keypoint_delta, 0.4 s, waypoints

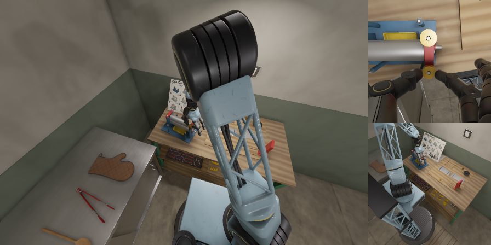R 57 718 543, 0 100 1, 84 1 -54, 22, tips 0 -26 176, 30 95 176, 0 20 178, -30 94 176. Base. Head 17 52. Camera 1774, 1 79 62, 100 -1 0

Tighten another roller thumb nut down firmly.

R501500500495501497509500505t500499500i500501500m500501500r500500500 B500500500 E499500
